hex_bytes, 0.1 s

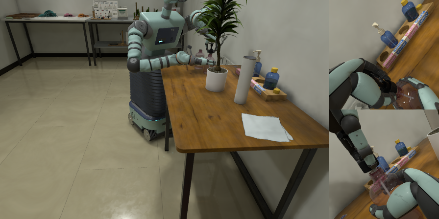R 305 378 1286, 81 21 55, 57 -1 -82, 34, tips 15 17 102, 17 64 103, 5 63 105. L 289 306 1272, 0 100 0, -100 0 9, 22, tips 13 -22 104, 20 -56 105, 5 -57 105. Base. Camera 1180, 1 49 87, 100 -2 0

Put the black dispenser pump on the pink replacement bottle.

800800800800800800C158008008008008008008008008008038027FC800800800EAF800800800800800800800800800800800800
